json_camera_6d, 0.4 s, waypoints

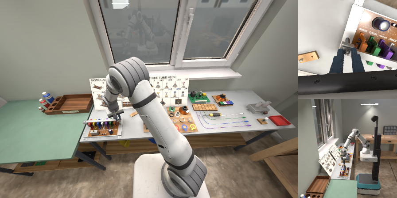R -241 154 778, 0 69 72, -89 33 -31, 15. Base. Camera 771, 0 -69 -72
{"arm": {"position": [-0.241, 0.154, 0.778], "rotation": [0.454, 0.643, -0.617, -0.891, 0.328, -0.314], "gripper": 0.015}, "base": [0.000, 0.000, 0.000]}

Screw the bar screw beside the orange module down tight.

{"arm": {"position": [-0.241, 0.154, 0.778], "rotation": [-0.437, 0.649, -0.623, -0.899, -0.316, 0.303], "gripper": 0.000}, "base": [0.000, 0.000, 0.000]}
